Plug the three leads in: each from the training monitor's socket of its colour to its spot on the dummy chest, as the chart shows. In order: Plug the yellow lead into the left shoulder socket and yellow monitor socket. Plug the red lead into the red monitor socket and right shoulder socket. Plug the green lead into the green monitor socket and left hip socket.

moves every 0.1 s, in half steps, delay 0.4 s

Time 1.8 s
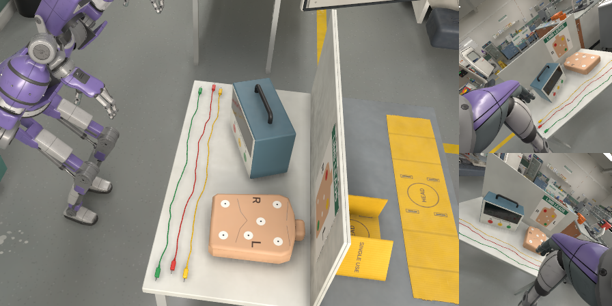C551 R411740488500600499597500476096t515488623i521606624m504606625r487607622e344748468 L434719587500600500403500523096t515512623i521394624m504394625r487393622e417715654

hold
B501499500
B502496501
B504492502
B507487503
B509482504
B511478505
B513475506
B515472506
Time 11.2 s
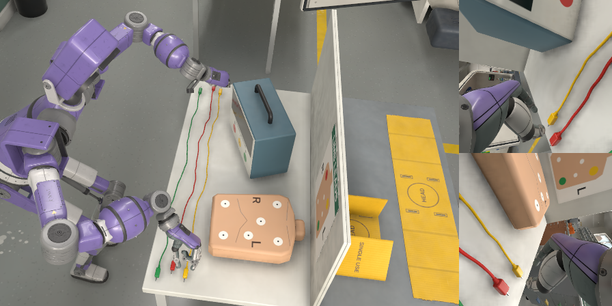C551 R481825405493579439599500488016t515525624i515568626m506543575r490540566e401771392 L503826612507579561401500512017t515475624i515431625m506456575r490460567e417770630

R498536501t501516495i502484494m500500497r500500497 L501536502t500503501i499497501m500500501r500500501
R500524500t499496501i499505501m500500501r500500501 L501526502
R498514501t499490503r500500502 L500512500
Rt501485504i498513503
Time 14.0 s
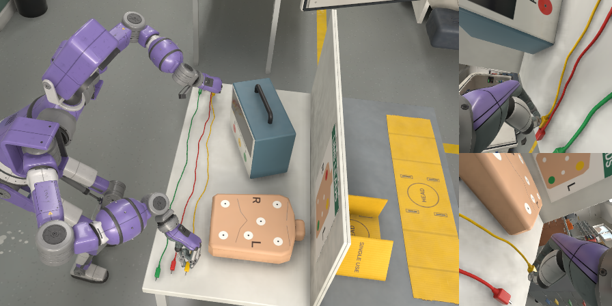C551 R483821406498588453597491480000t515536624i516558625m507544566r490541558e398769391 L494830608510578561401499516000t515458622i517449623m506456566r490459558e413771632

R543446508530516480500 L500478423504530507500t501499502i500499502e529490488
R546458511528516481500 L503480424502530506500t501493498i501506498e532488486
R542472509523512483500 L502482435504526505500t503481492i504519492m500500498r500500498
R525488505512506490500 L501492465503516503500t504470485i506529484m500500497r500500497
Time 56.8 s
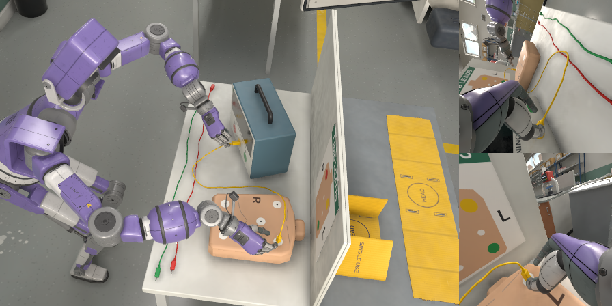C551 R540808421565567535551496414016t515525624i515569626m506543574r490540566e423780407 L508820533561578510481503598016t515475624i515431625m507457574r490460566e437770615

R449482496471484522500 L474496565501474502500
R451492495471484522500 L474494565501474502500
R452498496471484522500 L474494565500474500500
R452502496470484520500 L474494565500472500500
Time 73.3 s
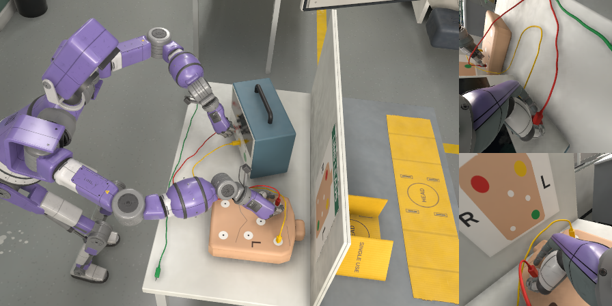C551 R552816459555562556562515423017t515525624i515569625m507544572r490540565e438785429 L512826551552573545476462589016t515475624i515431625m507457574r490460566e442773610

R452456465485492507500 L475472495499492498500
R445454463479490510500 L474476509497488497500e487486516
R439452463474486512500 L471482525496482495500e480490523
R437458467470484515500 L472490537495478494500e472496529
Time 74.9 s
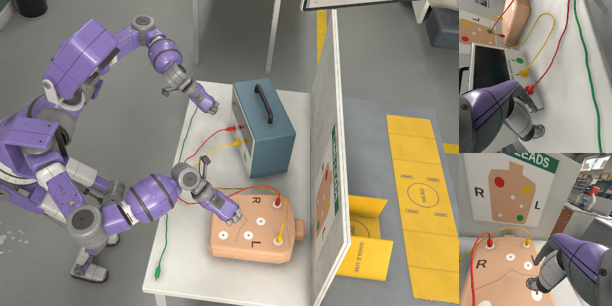C551 R510801434519597515583492445017t515525625i515569625m507543574r490540566e415767400 L493816572536573558433478571016t515475624i515431625m507457574r490460566e422770627

R440508470467484517500 L486514554495472494500
R438514471467484517500 L489516554495472494500
R436522468468482514500 L490518556495474494500
R430536468468482514500 L487518556494474492500
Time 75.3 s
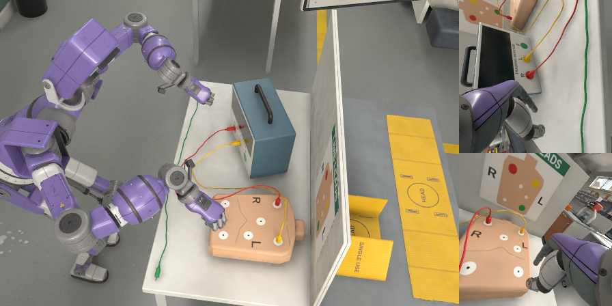C551 R498802427508599494589490456017t515525625i515569625m507543574r490540566e409765396 L488816583529574561420484558016t515475624i515431625m507457574r490460566e414771631

R426548463469484516500 L489518554494474492500
R425558461469486516500 L490518553494474492500
R422566461469484516500 L490520556495472494500
R425562464470486515500 L489518552495474494500
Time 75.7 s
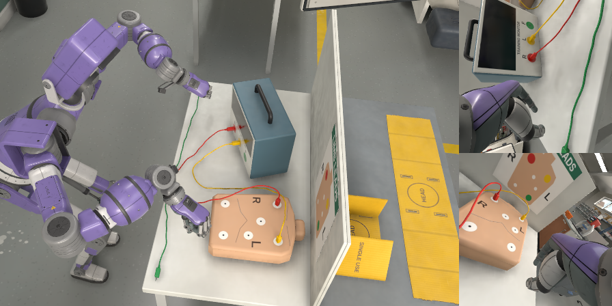C551 R484805420500596472595491470017t515525625i515569625m507543574r490540566e401766392 L485819594521575562410490542016t515475624i515431625m507457574r490460566e407771634

R432558466474486512500 L492516546495478494500
R448544473479490510500 L493512535496484495500
R464532483485494507500 L495508525497488497500
R479518491491496505500 L496504514
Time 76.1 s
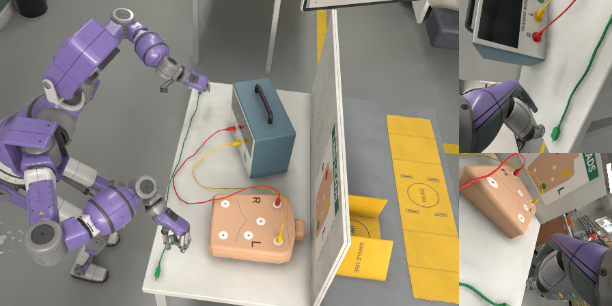C551 R466818410494586449599497483017t515525625i515569625m507543574r490540566e389770388 L482824607512578562403497522016t515475624i515431625m507457574r490460566e402770636

hold
hold
L500500500
hold
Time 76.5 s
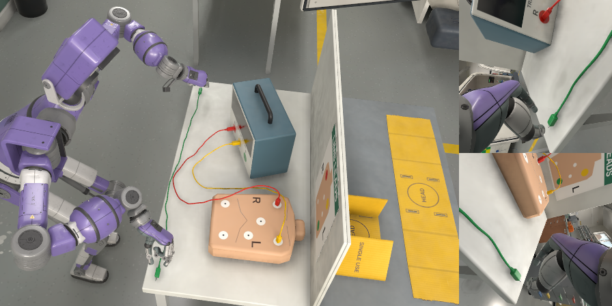C551 R459825406493579439599500489017t515525625i515569625m507543574r490540566e383771387 L481825612508579561401500514016t515475624i515431625m507457574r490460566e399770637

hold
R502512499t500503500i500498500 L500512500500498500500t500499500i500502500
R502526499t500505499i500497500 L503524500t500497500i500504499
R502538499t502515496i502487497m500500497r500500498 L503536500500498500500t501487497i502513496m500500498r500500498
R500542500502498499500t500503500i500498500m499500500r500499500 L503540500t500500501i500501500m499499500r500501500
R499536498t500497501 L500536500500498500500t501491498i501509498m500500499r500500499
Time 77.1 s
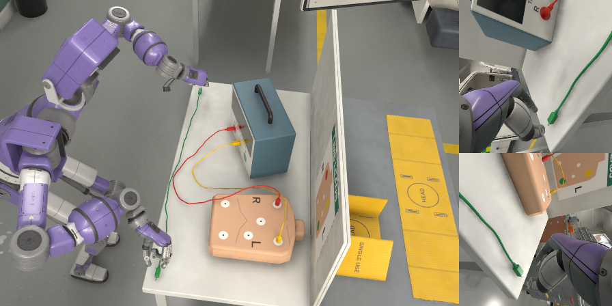C551 R458826405493579438599500489016t515525625i515569625m507543574r490540566e383772387 L481826612508579561401500513016t515475624i515431625m507457574r490460566e399770636

R499524498r500500501 L499526498t499505501i498494502m500500501r500500501
R500514500i499503501 Lt500493498i500505499m500500499r500499500
L500504500t499506502i499494502m500500501r500500501
Lt500504501
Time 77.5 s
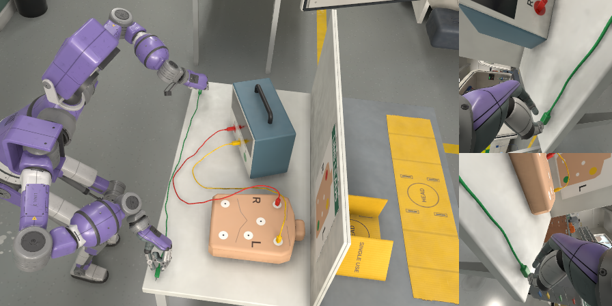C551 R458833405494579439600500490004t516533623i516562624m506543573r490540566e384774387 L481833612507579561401500512007t516469623i516438624m506457573r490460565e401772636

hold
Rt500505500i500496500 Lt500497500i500502500
Rt500507500i500494500 Lt500495500i500506500
Ri500493500 Lt500495500
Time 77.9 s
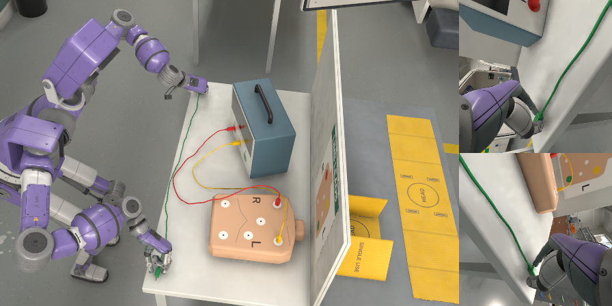C551 R458835405494579439600500490012t515528625i515566626m506543574r490540566e384774387 L481835612507579561401500512009t515471624i515435625m507457574r490460566e402772636

Rt500506500i501493500 Lt500496500i501505500
Rt500505500i501493500 Lt500496500i501506500
Rt500507498i501492498 Lt500499500i501504500
Rt502519493i503481492m501500497r500500497 Lt501490497i502512496m500500499r500500499
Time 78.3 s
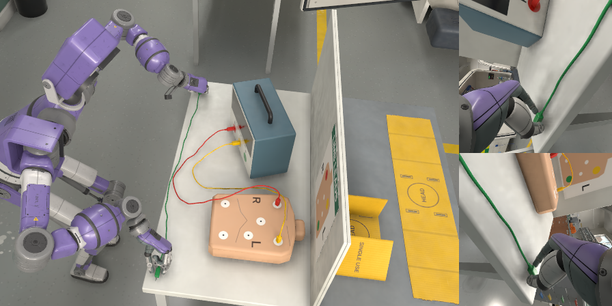C551 R458835405494579439600500490006t515532625i515562626m506543574r490540566e384774387 L481835612507579561401500512006t515468624i515438626m507457574r490460566e402772636

Rt504530486i506471485 Lt502478491i504522489m500500497r500500497
R500498500t504532484i506469483m500500497r500500497 L500500500t504469485i506530483
R500490500504502499500t504533484i506468483m500500497r500500497 L500494497500502500500i506529485m500500497r500500497
R502478499507504496500m500500497r500500497 L502484493500504500500t504469486m500500497r500500497
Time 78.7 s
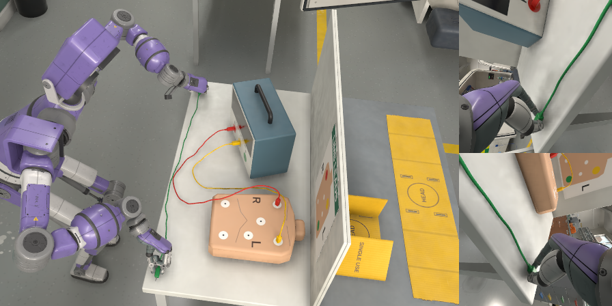C551 R458835405494579439600500490002t515534625i516559627m506543574r490540566e384774387 L481835612507579561401500512003t515467625i516441626m507457574r490460566e402772636

R503462500513504494500t504532485i506468483m500500497r500500497 L504474480501510502500i506529485m500500497
R507448502519506492500m500500497r500500497 L507466468503514503500m500500497r500500497
R513434502525508489500 L510464450503520503500
R520428504531510487500t505532485m500500497r500501497 L514466433504524505500t504470486m500500497r500499497
